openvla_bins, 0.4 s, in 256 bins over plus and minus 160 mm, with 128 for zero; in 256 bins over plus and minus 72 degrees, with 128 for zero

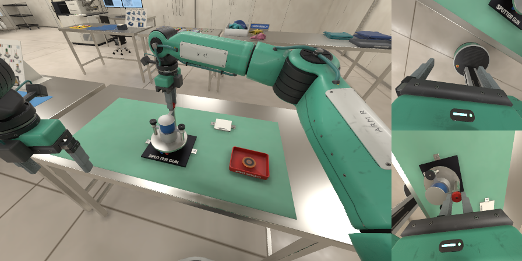R -92 -103 586, -1 74 67, 30 -64 71, 23. L -307 82 346, 0 74 68, 100 -2 2, 110. Camera 502, 0 -74 -68

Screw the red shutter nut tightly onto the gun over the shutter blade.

128 128 128 128 191 185 0 128 128 128 128 128 128 255
